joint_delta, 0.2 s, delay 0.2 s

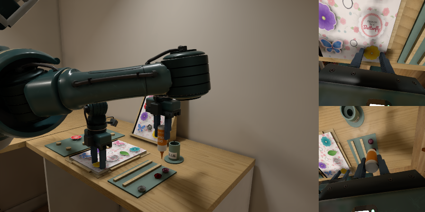R joints 107 58 -106 109 -82 85 -130, 434 -267 149, 1 0 -100, -1 -100 0, 30. L joints 83 4 -102 102 -99 80 -86, 322 -64 21, -1 0 -100, -11 -99 0, 45. Torso joints 360. Base. Camera -149 -717 419, 76 61 -23, 63 -78 2

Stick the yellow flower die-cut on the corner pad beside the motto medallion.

R500499500500500500500495 L500500499500499499500513 B500500500
